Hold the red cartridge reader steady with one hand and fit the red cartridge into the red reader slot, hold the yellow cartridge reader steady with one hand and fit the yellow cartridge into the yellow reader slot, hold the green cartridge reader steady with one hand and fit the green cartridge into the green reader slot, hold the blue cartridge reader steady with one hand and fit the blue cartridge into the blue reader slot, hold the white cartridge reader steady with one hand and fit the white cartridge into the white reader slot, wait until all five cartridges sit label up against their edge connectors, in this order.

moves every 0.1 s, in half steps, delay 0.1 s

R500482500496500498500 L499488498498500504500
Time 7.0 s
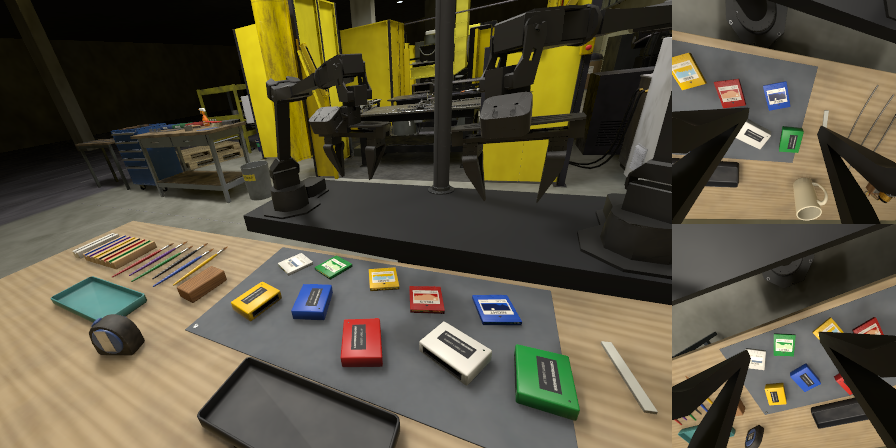C526 R508551407499600501586501449066 L561550355501600500585499448066

L485502507489494509500
L463524521476486518500
L441552532463478524500
L427568538455476528500
L423574537452474527500
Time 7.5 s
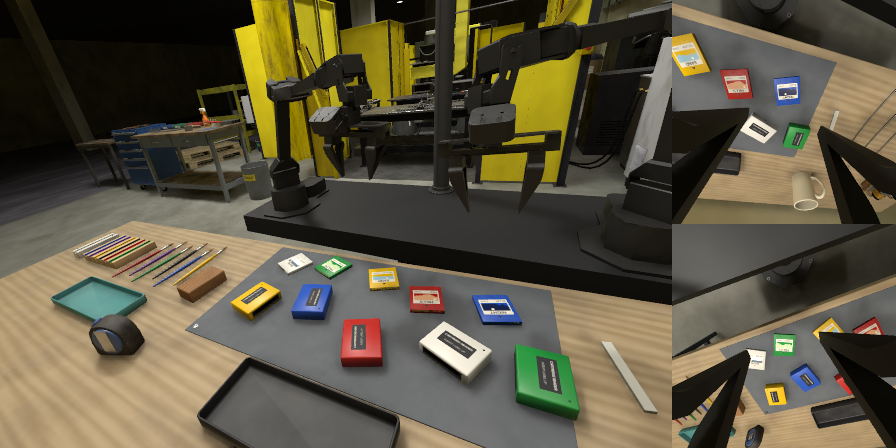C526 R508551407499600501586501449066 L552560359492598480592500462066

L425576532453474522500
L427570531454476521500
L427562528453478519500
L432564522456480516500
L441568514462482514500
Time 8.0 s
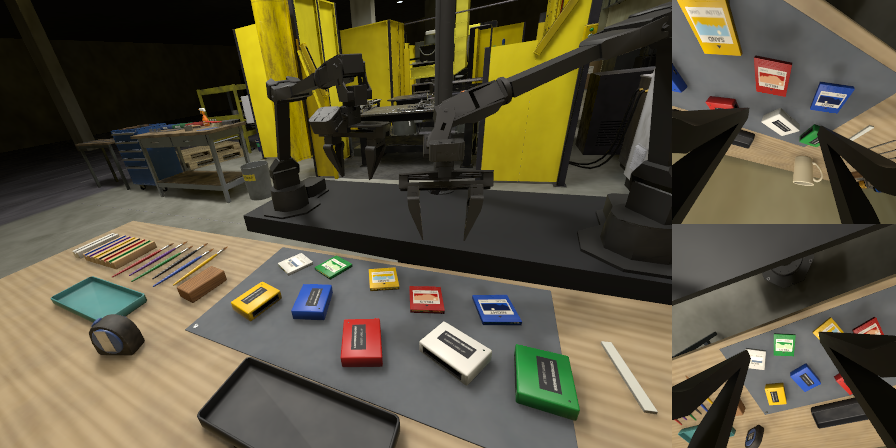C526 R508551407499600501586501449066 L539576365488586450598502481066

L456562504472488511500
L475554495483494504500
L487536490493498501500
hold
hold
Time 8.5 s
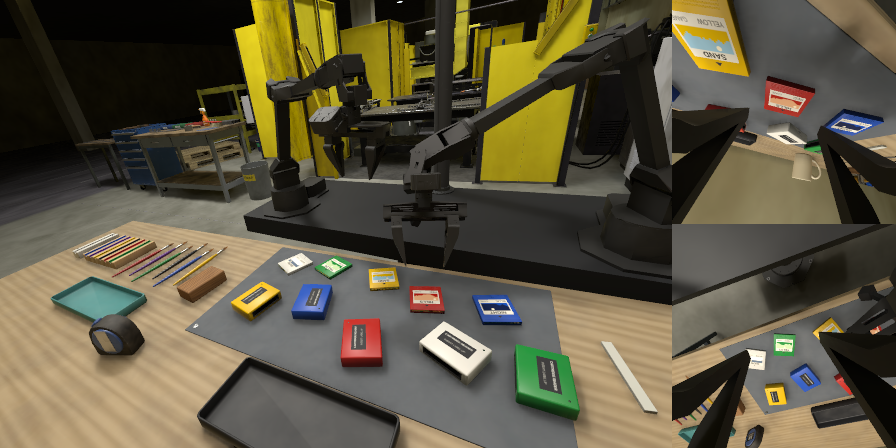C526 R508551407499600501586501449066 L536586365490581442599502485066

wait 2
L495494497
L494506492
L494518490
L494530487497498503500
L495536485
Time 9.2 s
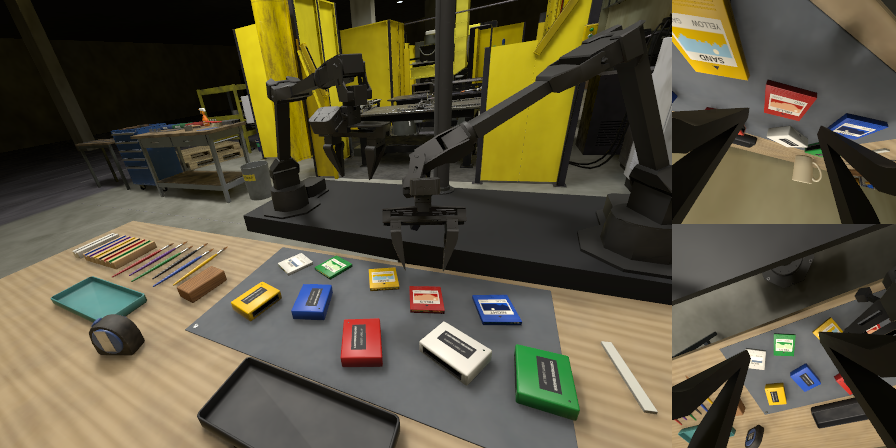C526 R508551407499600501586501449066 L535589365490580442599502485066

L497534487
L497530487498500501500
L497522490
L496514493
L497506497
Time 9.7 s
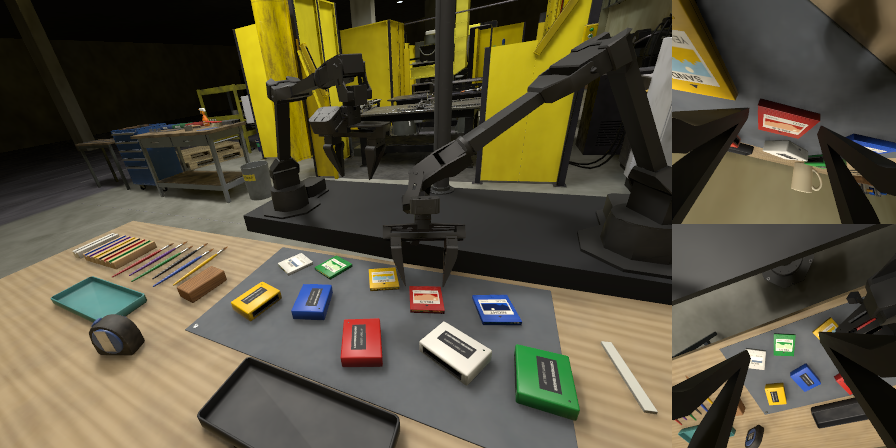C526 R508551407499600501586501449066 L535596363490580441599502487066

L497500497
hold
hold
L497494497498500501460
L497494497498500501460
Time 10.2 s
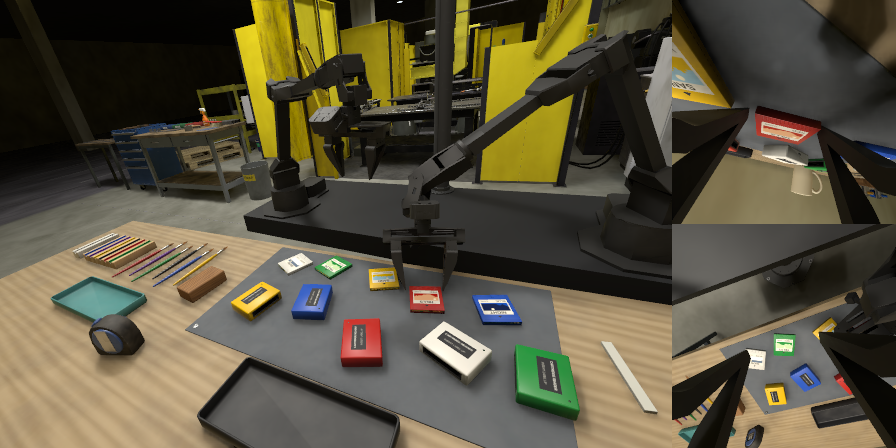C526 R508550407499600501586501449066 L535597363490580441599502486061

L497494497498500501460
L497494497498500501490
R499486493493498498500 L496488498500500503490
R498496457483492504500 L493456501501500504490
R493510414468482512500 L491422502504504507500
R488524378456476516500 L499400498508520509500
R484534364450472519500 L505390493512536511500
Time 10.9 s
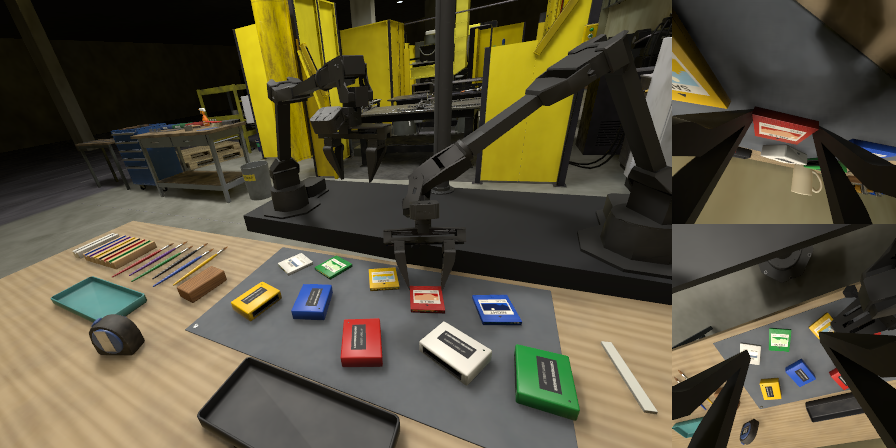C526 R507554397494599490590501456066 L535593363490581442598500483056

R481538361449472517500 L520410486518552508500
R481542361449472517500 L528432484520560504500
R481544358448472516500 L527442485520560504500
R482548355446472514500 L525448489518556506500
R483548354447470511500 L520450493515552505500
